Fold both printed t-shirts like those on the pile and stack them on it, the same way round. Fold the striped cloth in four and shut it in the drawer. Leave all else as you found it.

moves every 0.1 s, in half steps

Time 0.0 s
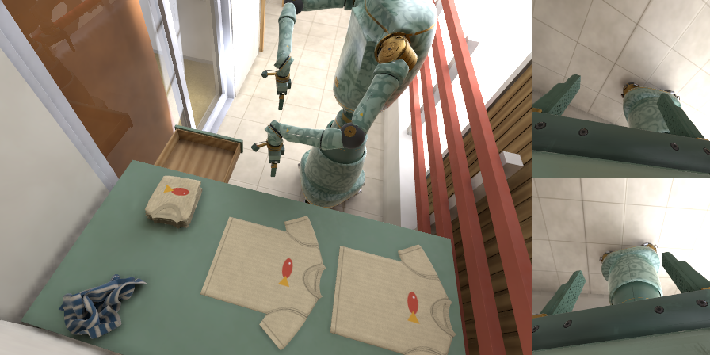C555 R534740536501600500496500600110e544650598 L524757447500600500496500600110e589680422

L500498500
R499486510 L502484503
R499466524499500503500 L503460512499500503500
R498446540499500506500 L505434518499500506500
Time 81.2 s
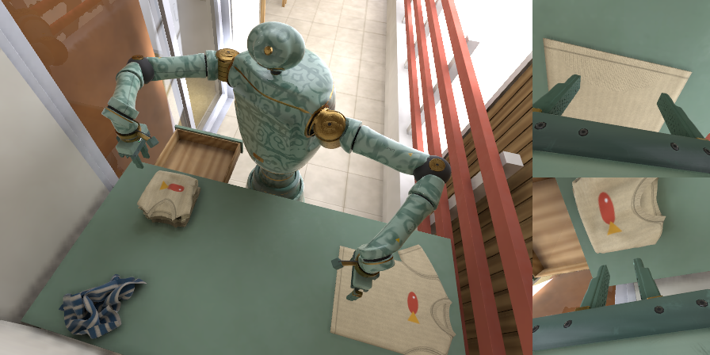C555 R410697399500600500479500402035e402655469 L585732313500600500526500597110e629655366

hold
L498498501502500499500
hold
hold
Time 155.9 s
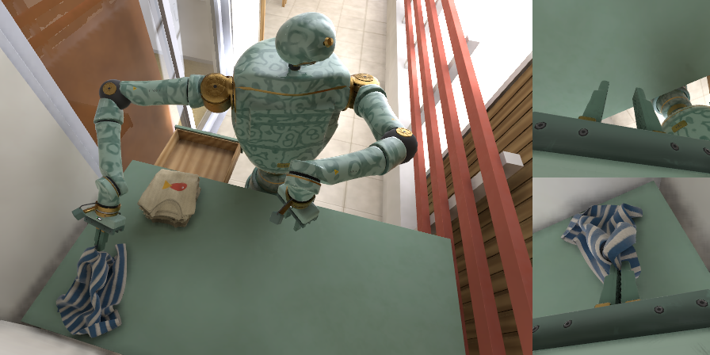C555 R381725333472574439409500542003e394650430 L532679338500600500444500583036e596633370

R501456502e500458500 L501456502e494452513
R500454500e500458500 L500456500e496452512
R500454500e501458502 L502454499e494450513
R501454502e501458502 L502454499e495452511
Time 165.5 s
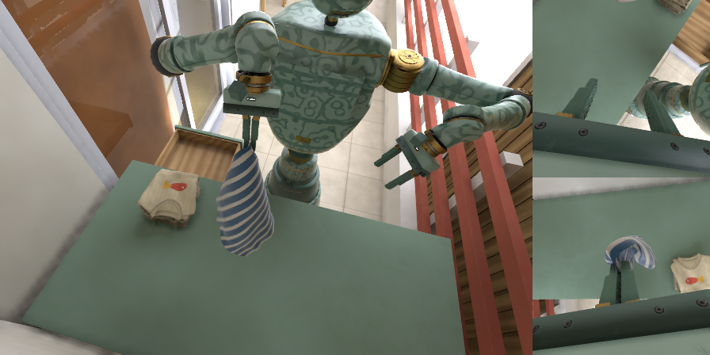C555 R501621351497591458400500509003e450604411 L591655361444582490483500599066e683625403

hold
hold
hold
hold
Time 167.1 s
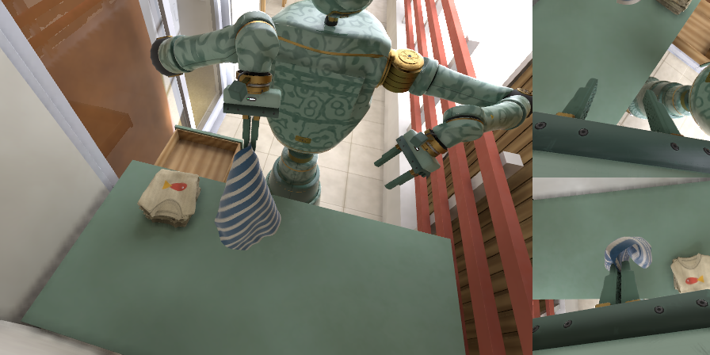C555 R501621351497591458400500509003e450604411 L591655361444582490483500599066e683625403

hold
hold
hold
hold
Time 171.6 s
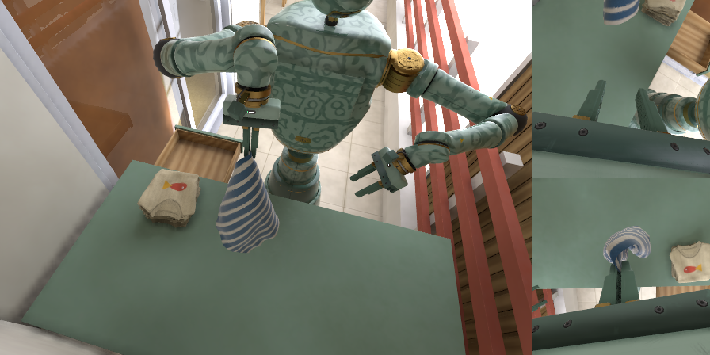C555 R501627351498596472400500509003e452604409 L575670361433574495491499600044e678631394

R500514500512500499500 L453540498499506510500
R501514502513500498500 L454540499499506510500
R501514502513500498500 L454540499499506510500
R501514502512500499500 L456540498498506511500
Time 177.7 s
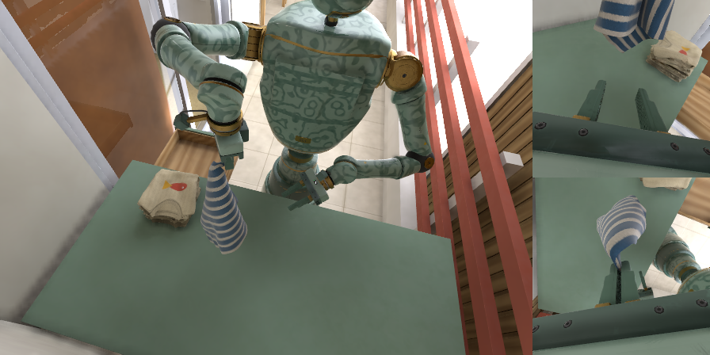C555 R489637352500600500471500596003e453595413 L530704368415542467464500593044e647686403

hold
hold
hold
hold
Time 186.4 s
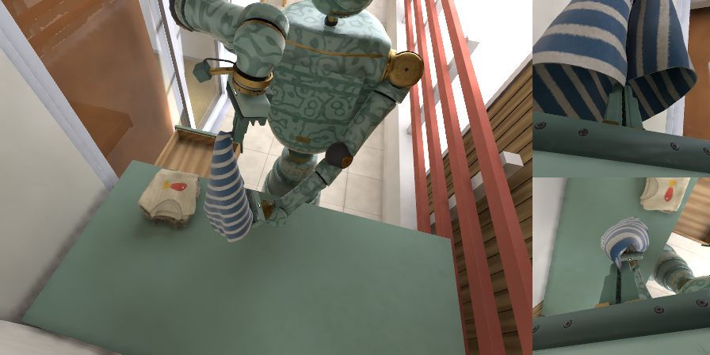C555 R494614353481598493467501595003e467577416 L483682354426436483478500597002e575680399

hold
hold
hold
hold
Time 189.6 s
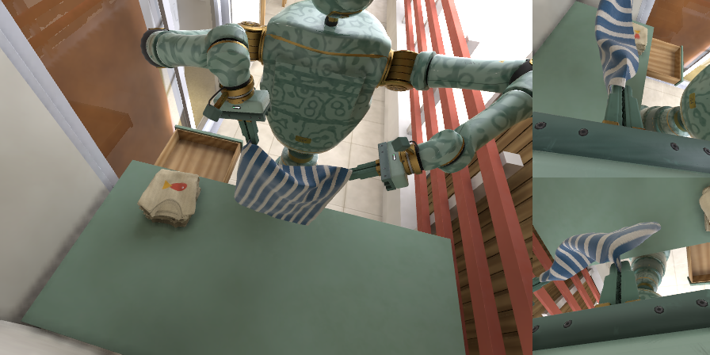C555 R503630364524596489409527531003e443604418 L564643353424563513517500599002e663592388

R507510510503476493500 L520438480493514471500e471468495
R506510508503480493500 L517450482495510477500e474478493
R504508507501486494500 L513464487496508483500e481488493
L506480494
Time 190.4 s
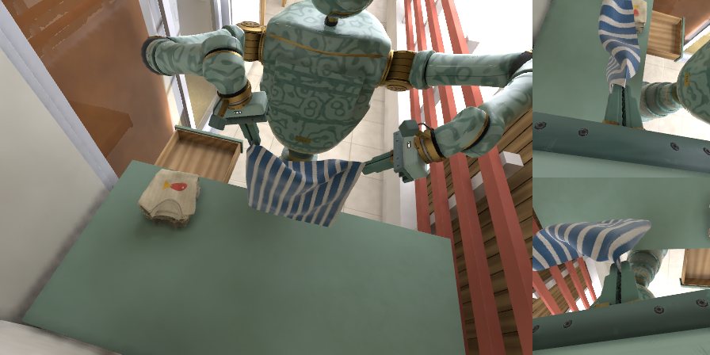C555 R504632366530595495406531516003e442608417 L568632349437576516526500597002e658587387

hold
hold
hold
hold
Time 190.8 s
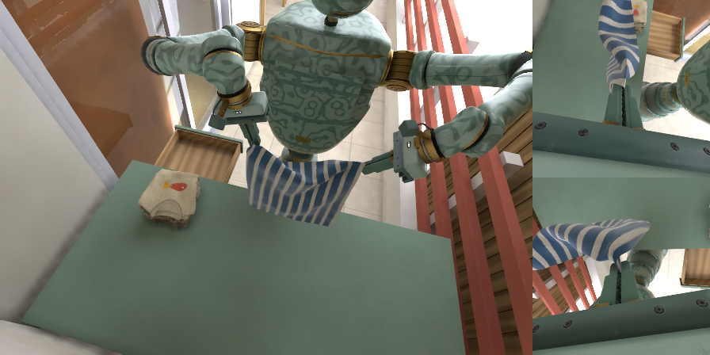C555 R504632366530595495406531517003e442608417 L568632349437576516526500597002e658587387

hold
hold
hold
hold
R501500502 L500500500
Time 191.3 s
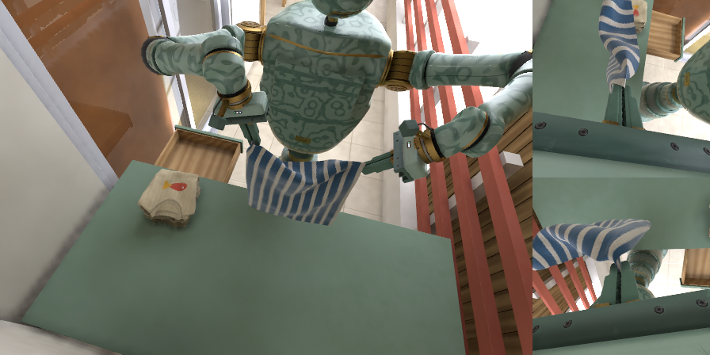C555 R504632366530595495406531517003e442608417 L568632349437576516526500597002e658587387

R500508500e498498504 L500508500e503516493
R500520500e494502506 L500522500e507538488
R500534500e494514506 L500534500e508556487
R500544500e494526502 L500544500502500499500e507566486
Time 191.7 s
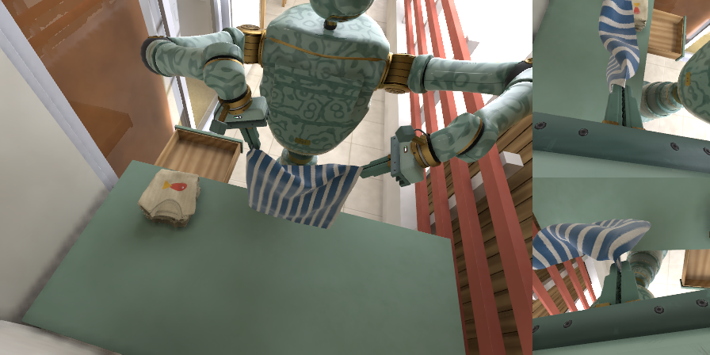C555 R505636366530595495406531517003e441609418 L568636349438576516526500597002e659594385

R499552498e493534500 L500552500e509572484
R499550498e493536500 L500552500e509568484
R498540501e494532499 L501542502e507558488
R499536503e496532498 L501536502e505552489
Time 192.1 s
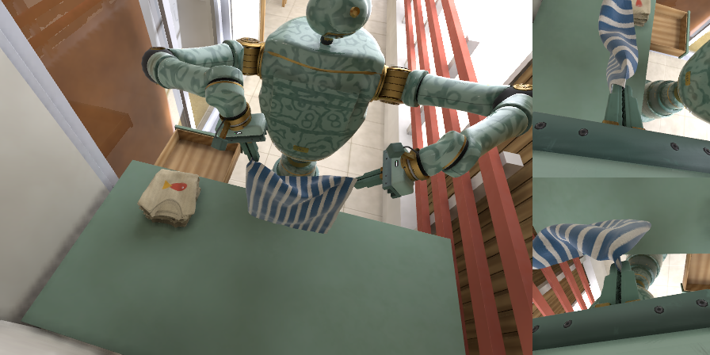C555 R504647365530595494406531517003e440616418 L568647348438577517525499597002e661608382

R501536502e495532496 L501536502e505552489
R500534500502500499500e495530496 L500534500e503548491
R500536500e495532496 L500536500e503550491
R501540502e495534496 L499538503e504556488
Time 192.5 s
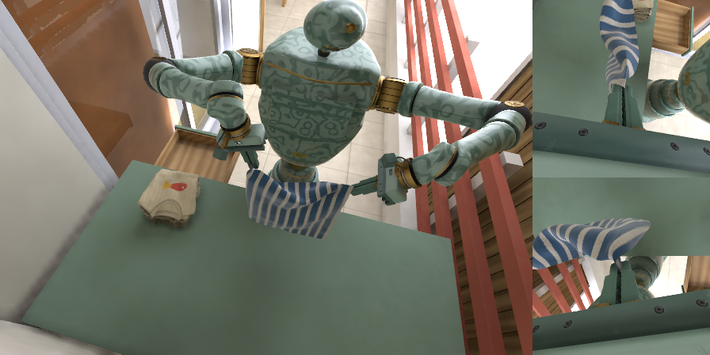C555 R504655365531595495406531517003e439624417 L568655348438577517525499597002e662619380

R501538502e493534497 L499536503e504556488
R499536503e493534497 L501536502e504556488
R499536503e493534497 L501536502e504558488
R501538502e494534494 L501538502e506566487
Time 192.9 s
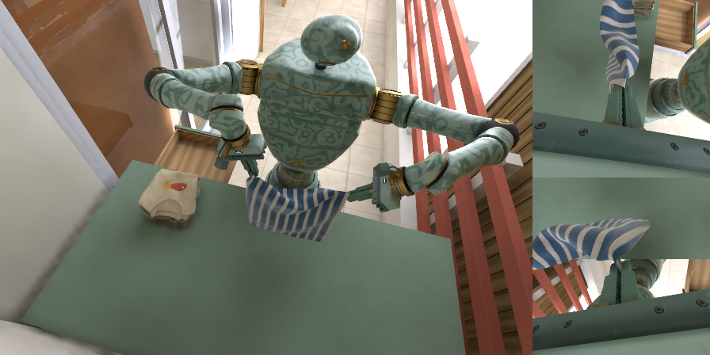C555 R504664365531595495407531517003e437631416 L568664348438577517525499597002e663632377

R501536502500498500500e494534494 L499536503e504566485
R499524503e496526498 L499526503e502560484
R501510504498500501500 L501510504e502544489
Le501520494
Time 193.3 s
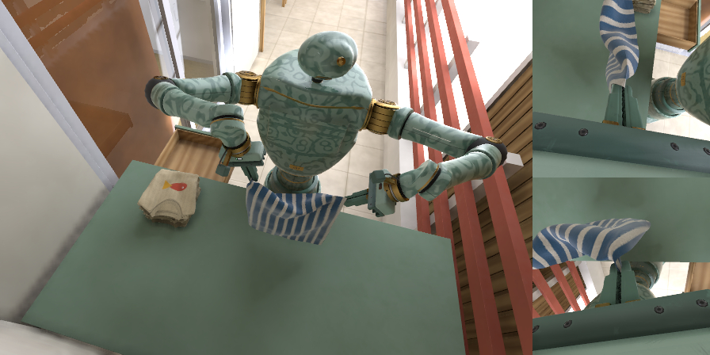C555 R504670365531595495406531516003e436636416 L568670348438577517525499597002e664644374

hold
hold
hold
hold
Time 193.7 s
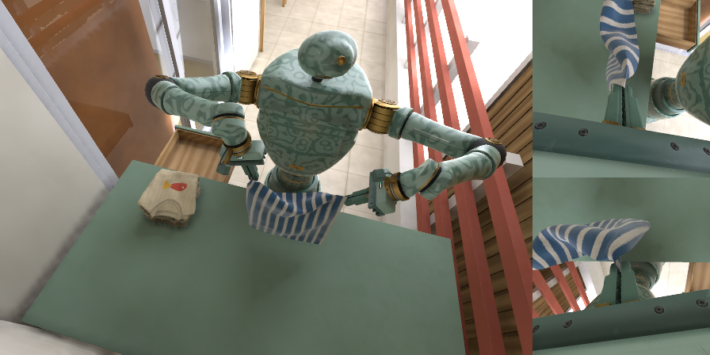C555 R504669366530595495406531517003e436636416 L568669349438577517525500597002e664645374

hold
hold
hold
hold
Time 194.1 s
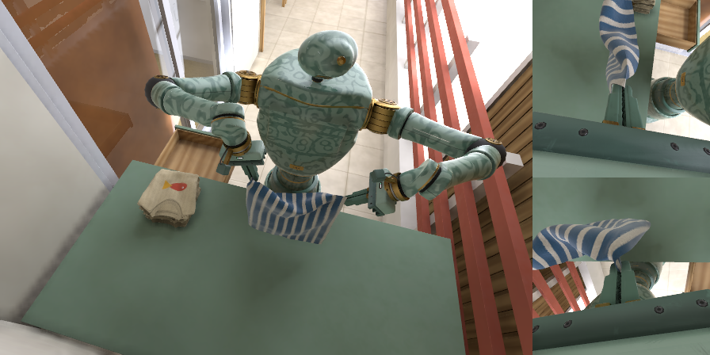C555 R504669366530595495406531517003e436636416 L568669349438577517526500597002e664645374

R501500509498492501500 L503500508498502501500
R502500518496486501500 L507500517499502503500
R505500526494480502500 L508500523
R507502529493476504500 L510502527502500503500
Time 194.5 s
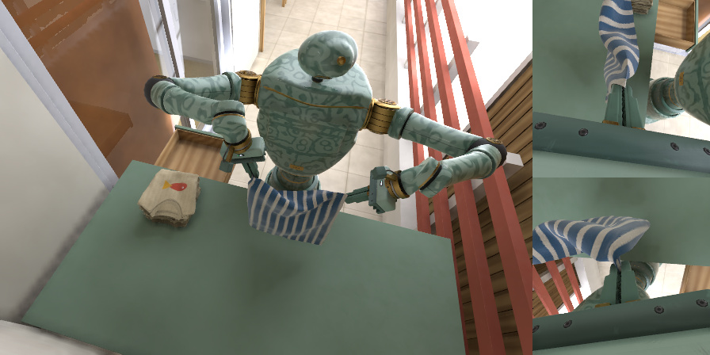C555 R505669369530595495405530507003e435637417 L569670352437576517526500597002e666646376

R505502530492476506500 L512502528501500504500
R505502530493476504500 L513502530501500504500
R505502530493474504500 L511500531502502503500
R505502530492474503500 L510502529502502503500
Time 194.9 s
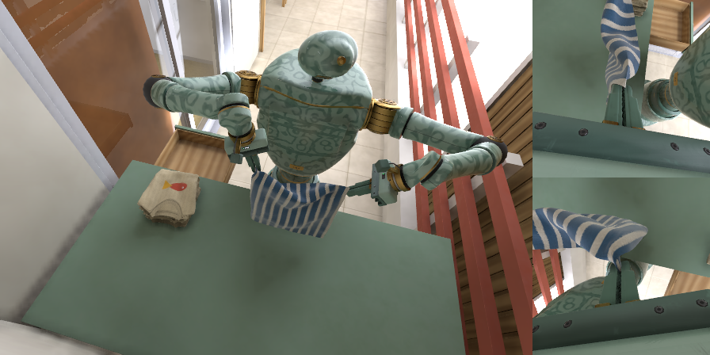C555 R506670375528596494404527487003e434637418 L572670358435574517526500597002e670648380

R505502530492474503500 L512502528
R507502532493474504500 L512502528501500504500
R508500531493474504500 L512502528
R507502529493476504500 L512502528502500503500
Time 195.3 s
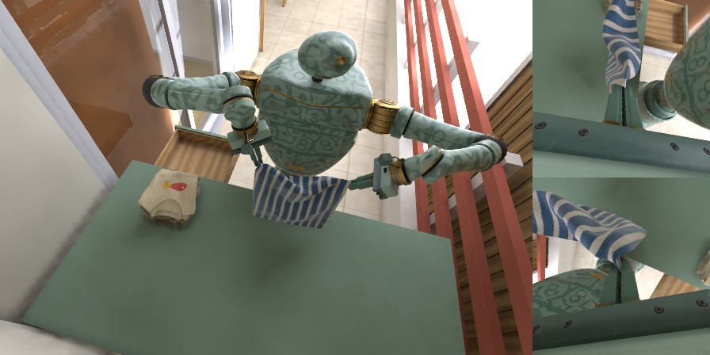C555 R508670382526596494408523468003e433638419 L574671364433572518526501597002e674651384

R504502524493480504500 L508500523502502503500
R502500518495486503500 L505500516
R501500509498492501500 L503500508
L502500503500500500500
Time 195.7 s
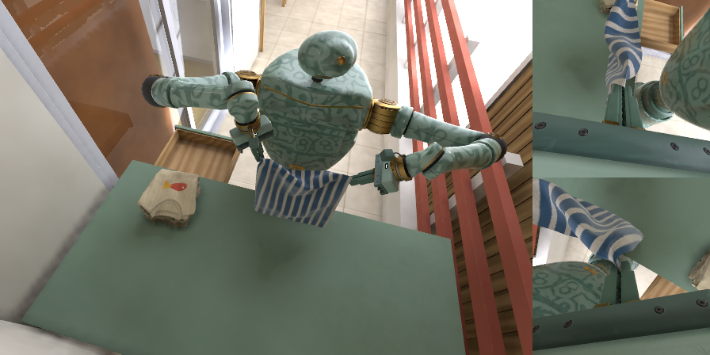C555 R508671385525597493412520457003e432638420 L575671367432571519527500596002e676652387

hold
hold
hold
hold
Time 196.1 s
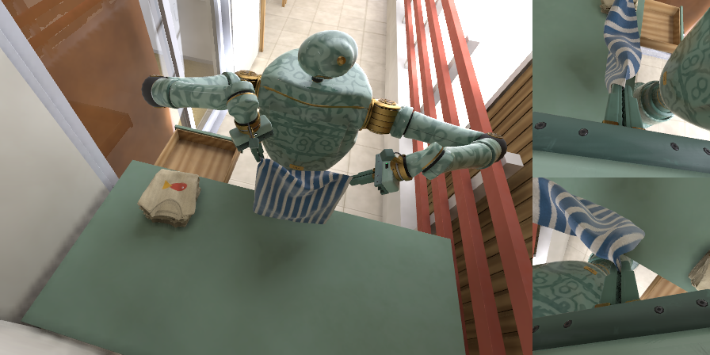C555 R508671385525597494412520457003e432638420 L575671367432571519526500596002e676652387

hold
hold
hold
hold
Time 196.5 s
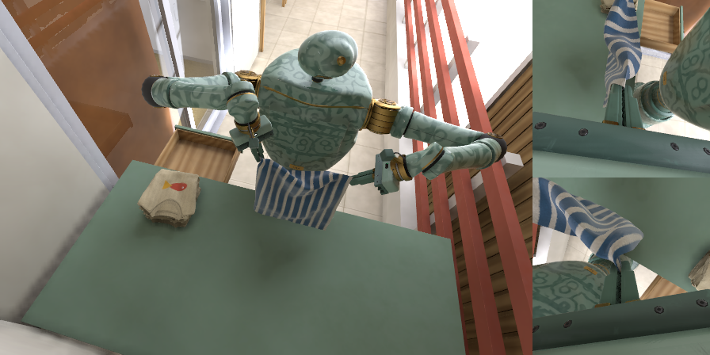C555 R508671385525597494412520457003e432638420 L575671367432571519526500596002e676652387

hold
hold
hold
hold
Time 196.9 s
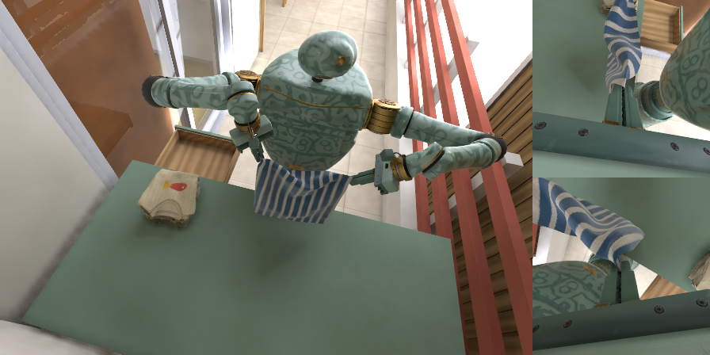C555 R508671385525597494412520457003e432638420 L575671367432571519526500596002e676652387

hold
hold
hold
hold
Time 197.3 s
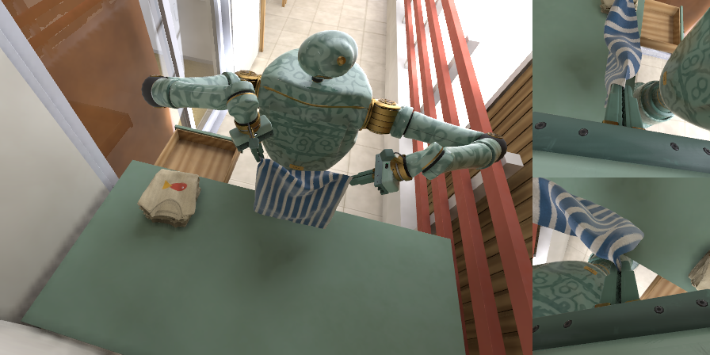C555 R508671385525597494412520457003e432638420 L575671367432571519526500596002e676652387

hold
hold
hold
hold
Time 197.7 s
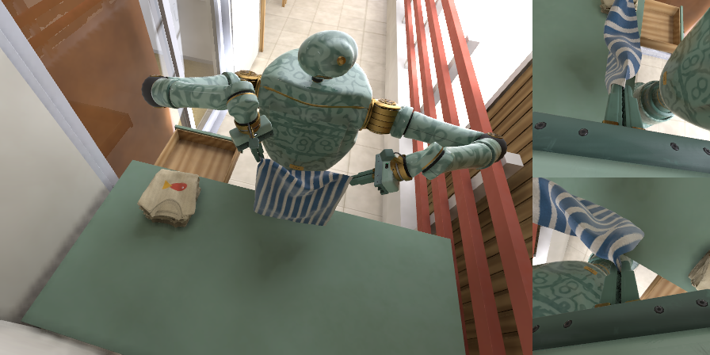C555 R508671385525597494412520457003e432638420 L575671367432571519526500596002e676652387

hold
hold
hold
hold
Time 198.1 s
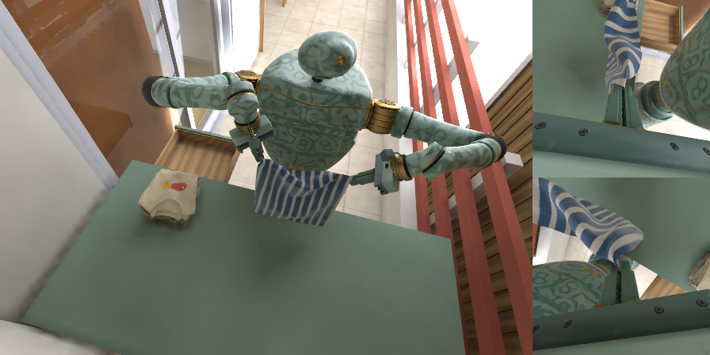C555 R508671385525597494412520457003e432638420 L575671367432571519526500596002e676652387

hold
hold
hold
hold
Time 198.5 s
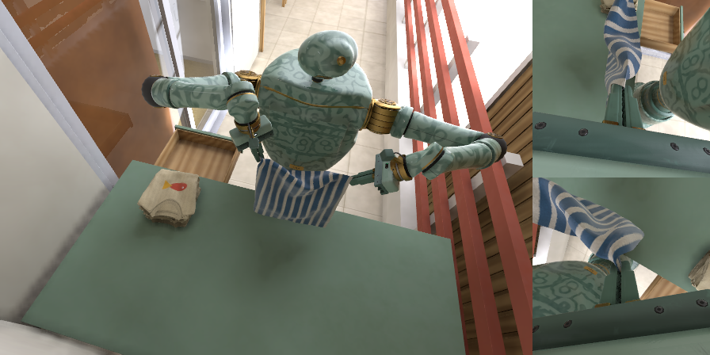C555 R508671385525597494412520457003e432638420 L575671367432571519526500596002e676652387

hold
hold
hold
hold
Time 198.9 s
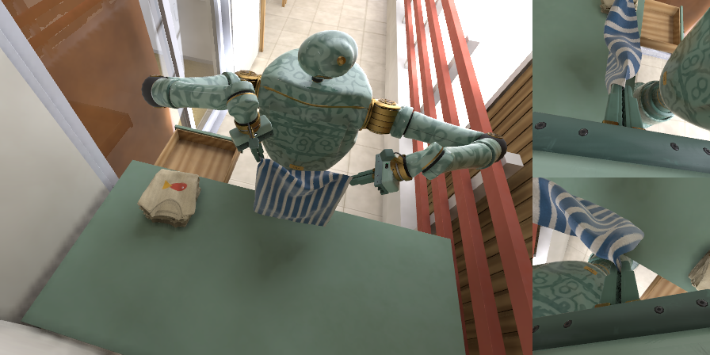C555 R508671385525597494412520457003e432638420 L575671367432571519526500596002e676652387

hold
R502512511 L504512509
R502526518 L507528517
R499542513497500499500 L506544513497500499500
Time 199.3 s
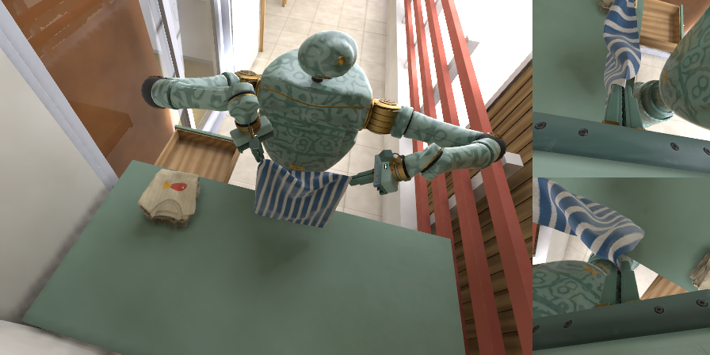C555 R508674387525597493412520457003e432640420 L576674369432571519526500596002e677653388

R496554501 L504554499496500498500
R493558486496500501500 L497556485496500498500
R492554474 L494556473495500496500
R491552468494500502500 L492552467492500496500
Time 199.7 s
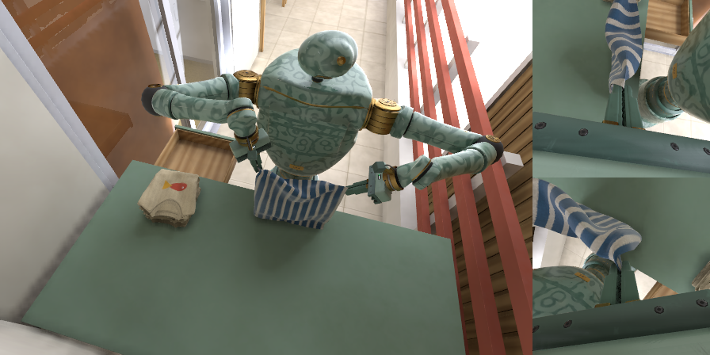C555 R507686384525596491412519457003e430648420 L576686366433572517526503596002e678656388

R490550463494500502500 L490550463492500496500
R489546462492500503500 L488546460493498497500
R490544459492500503500 L489544457493498497500
R489544457492500503500 L490544456492500496500
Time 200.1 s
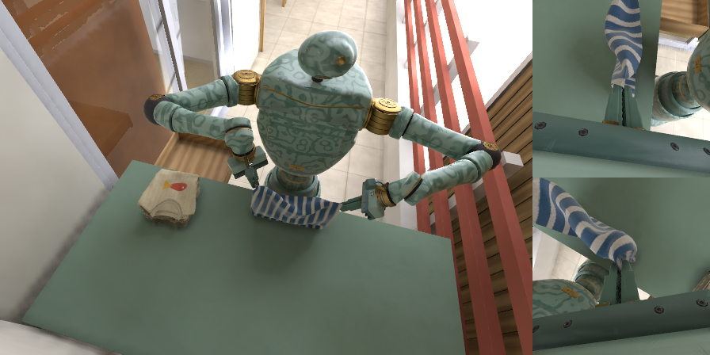C555 R505695377524596487412516456003e430655418 L574695359434574513526506596002e674658383

R487544456491500501500 L489544457492500496500e481498474
R487542456491500501500 L489544457492498498500
R489542457492500503500 L489542457492498498500
R489542457492500503500 L489544457492500496500
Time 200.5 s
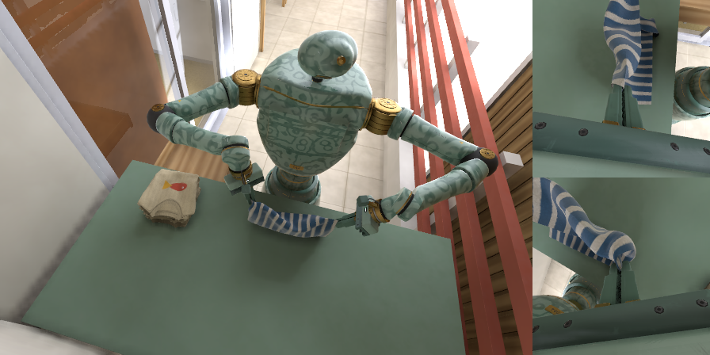C555 R503705367522596482412512455003e430663416 L571705349436576509526511596002e670659377

R489544457491500501500 L489544457492500496500
R489544457493500500500 L489544457493498497500
R489542457492500503500 L489544457493498497500
R489542457492500503500 L490544456491500497500
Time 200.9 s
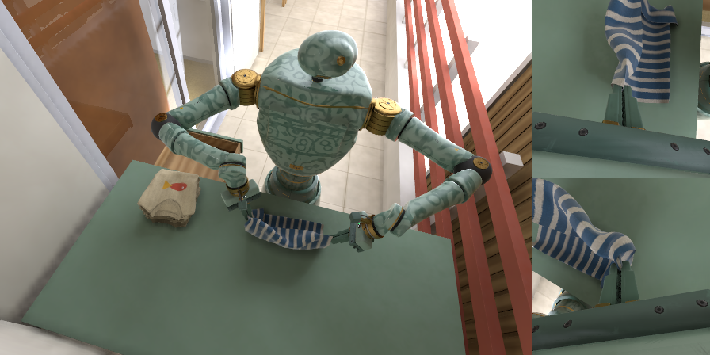C555 R500716357521595477411508454003e432670414 L568716338438579505526515595002e664661372

R489544454491500501500e510540493 L489544454491500497500
R489542454491500501500e512540492 L487542456491498497500
R487540456491500504500 L487542456491498497500
R487540456489500502500 L489540454491498497500e472508480
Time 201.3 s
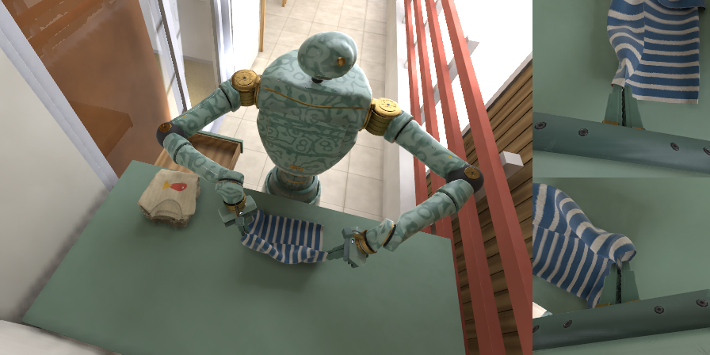C555 R497726347519594472411504454003e435678412 L566726328440580500526520594002e658665366

R489540454489500502500 L489540454491498497500e470510479
R489540454489500502500 L487542456491498497500e468514480
R488540453489500502500 L486542454491498497500
R486540454489500502500 L487540456491498497500
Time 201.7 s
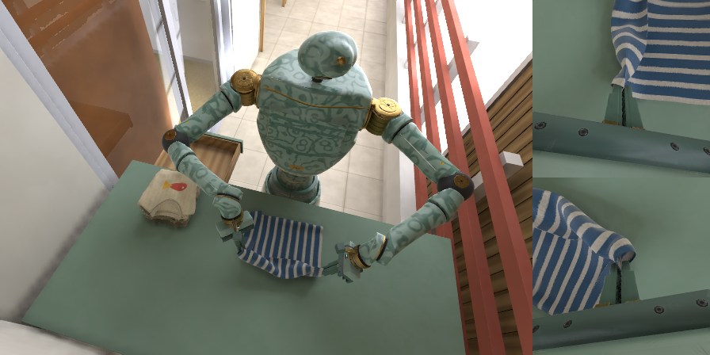C555 R494735337518592465411500454003e438684411 L563735318442582494526525593002e650668362

R489540454489500502500 L489540454491498497500
R488538453489502502500 L488540453491498497500
R488538453489500502500 L487538451489498498500
R486534449491500504500 L486536449487498499500
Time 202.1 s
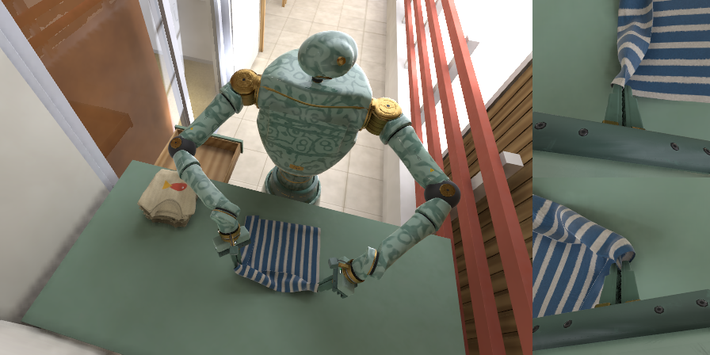C555 R492745326517590459411495454003e442690409 L560744308444582488526531592002e642673358

R487530448491500504500 L487532451487496499500
R490522456491500501500 L490524459489496498500
R493516471 L492514469492498498500
R496506486496502501500 L497506485
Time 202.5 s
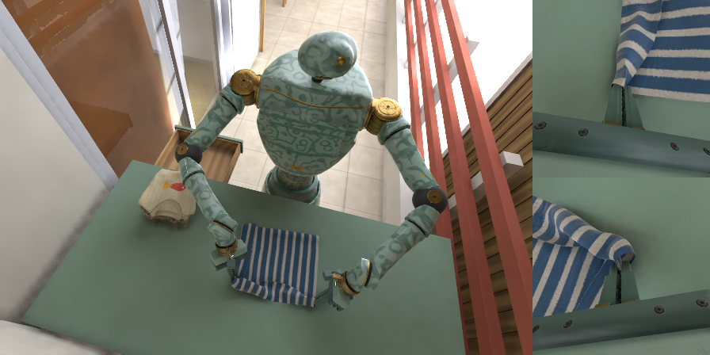C555 R489751317516588455412492454003e448693406 L558750299446582481524537590002e635678356

R499498496 L499502496
hold
hold
hold
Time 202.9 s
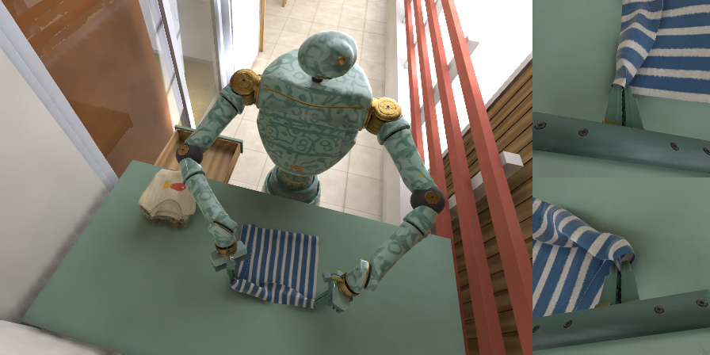C555 R489751317515587454411491455003e448693406 L557751298446582481524537590002e635678356

R500498500500500500524 L500496500499500498526
hold
R500496500 L500494500498500501500
R501492497 L499494498
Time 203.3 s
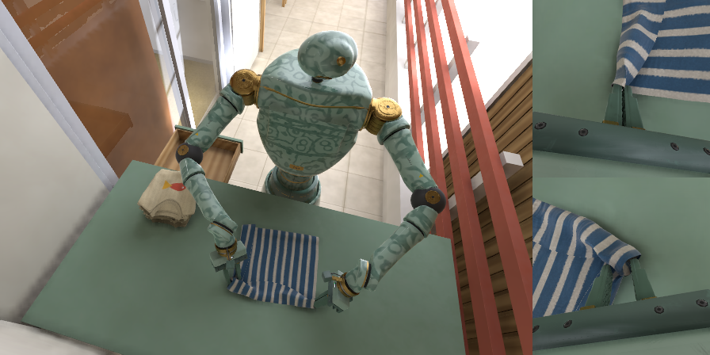C555 R489750316515587454411491455027e448693406 L557750298446582480524538589002e635678356

R497486492 L498488494
R498478489 L498478489500500500500
R497460492 L496460491
R498448497 L497448495
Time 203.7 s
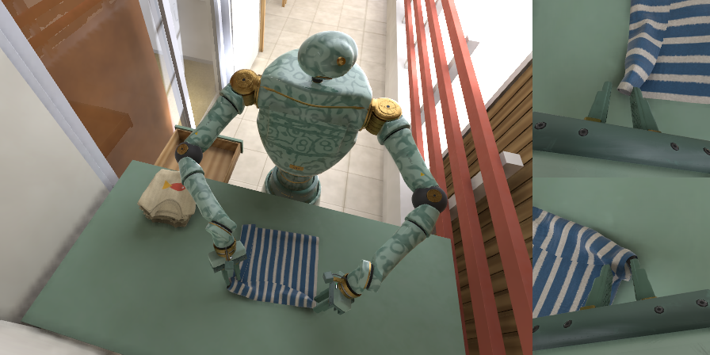C555 R489744314515587454411491455027e448691404 L557744296446582480524538589028e634676356

R500462500 L500460500
R500486500
hold
hold
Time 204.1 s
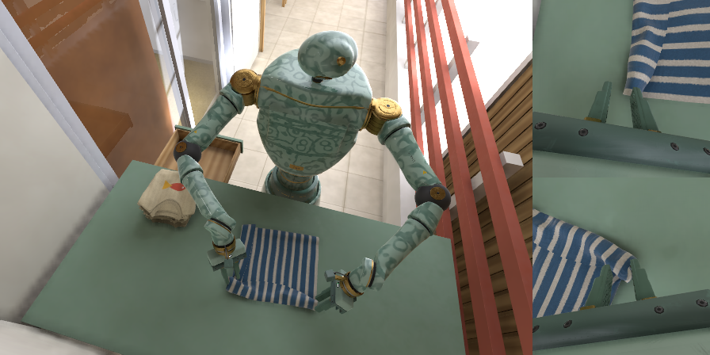C555 R489741314515587454411491455027e447689404 L557741296446582480524538589028e635673356

R501490509503502501517 L502490506505494497516
R503482515507506500500 L505482511510486493500
R503476519510508501500 L507474517514480493500
R503472522512510499500 L510472522518474491500
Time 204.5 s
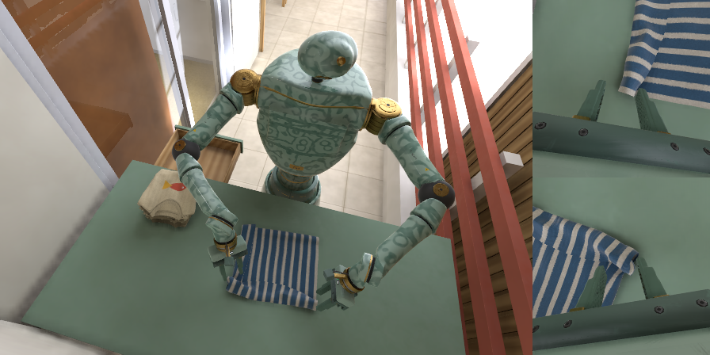C555 R489737317513590458409493458044e447686403 L558737298452586481515529594044e635669355

R501468523512510499500 L510468522518472488500
R502468525513510501500 L508466523518474488500
R502468525513510501500 L508468523519474490500
R505470526513510501500 L508470523521472488500
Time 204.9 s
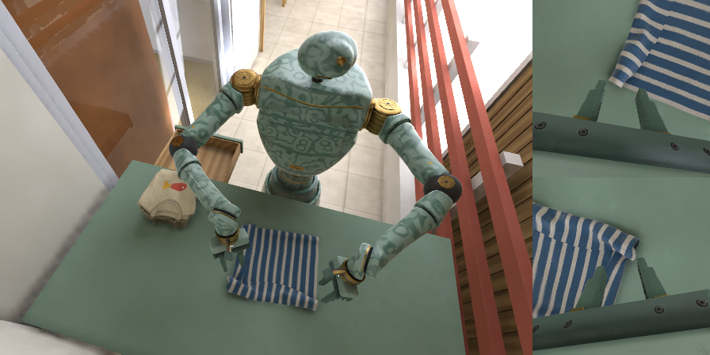C555 R489731321510593464407496464044e446681402 L560731302462591484499517599044e635660355

R506470527513512498500 L508470526521472488500
R504470528513512498500 L510472529519474490500
R507474532513510501500 L509472532518474491500
R510474537512510499500 L509472535517472489500e495464503
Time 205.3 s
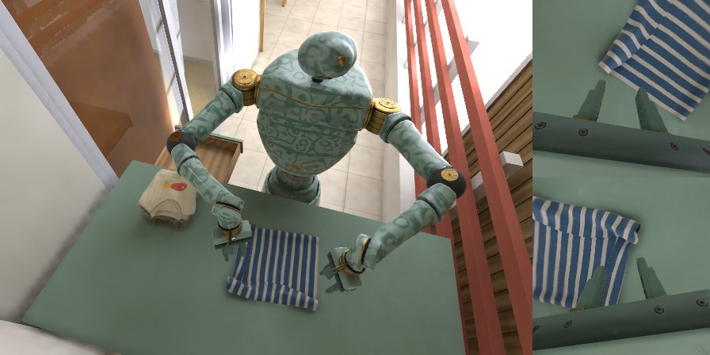C555 R491724329507596474404500473044e445676402 L562724309473596491476502597044e634654355

R513470544510512501500 L509470547513470491500e506458508
R516468554507514500500 L509468557508468494500e522462514
R524468561507514500500 L513468563504466495500e527470516
R525474563507512500500 L511476567506470494500e533512510
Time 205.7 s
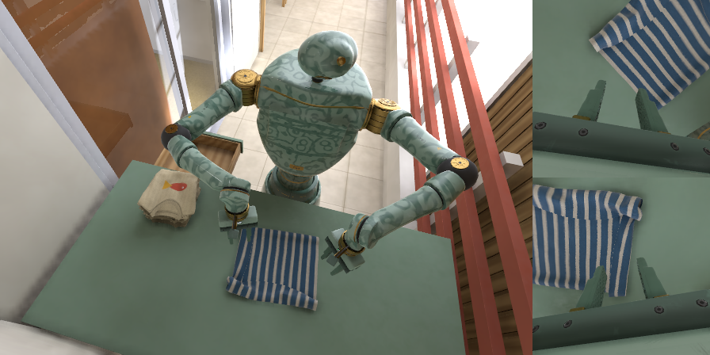C555 R495717340504597478401501483044e442670403 L564717321480598490453499588044e637646358

R519482550507510500500 L504484557507478496500e536582500
R513488534506508501500 L506488534503482498500e527614497
R510490527504506499500 L512490521501482497500e518596502
R510490527504504499500 L509490525502484496500e504570502
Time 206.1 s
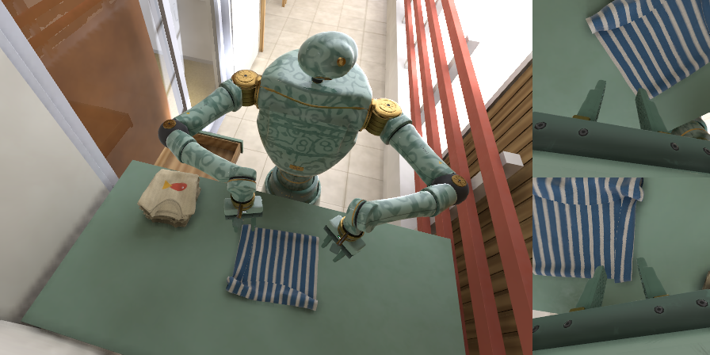C555 R498715348503598481401501489044e440666404 L566715329484598490441499581044e643664358

R511486531503506501500 L505488533503484498500e498566504
R516484547504508499500 L508484548504478495500e489580505
R523478559507512500500 L514480561504470495500e481584508
R524476566507514500500 L514478568504466495500e476570507
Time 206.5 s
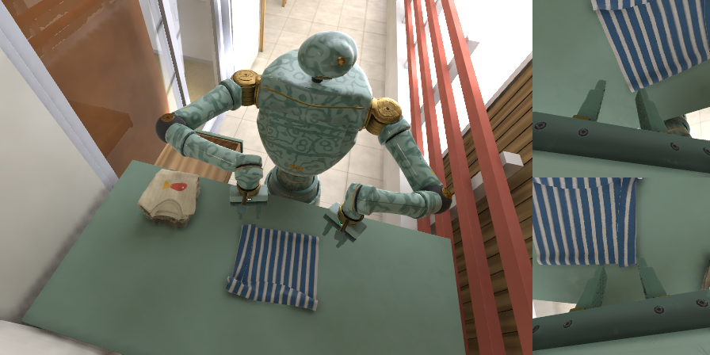C555 R501712356502599484400501495044e440661405 L567711338488599490429499571044e642680359

R524476566507514500500 L512476569506466494500e475548502
R524476566507514500500 L509480554507474496500e480524499
R523478559507512500500 L504490528505488497500e489508498
R514486536
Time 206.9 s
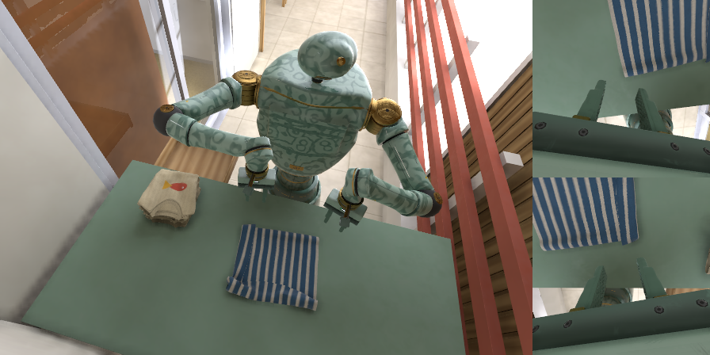C555 R506706371500599489400501505044e440653406 L570707349492599491417498556044e638687360

R505494511503502501500
L500500500500500500500
hold
R502500499500500500540 L501500502500502500497
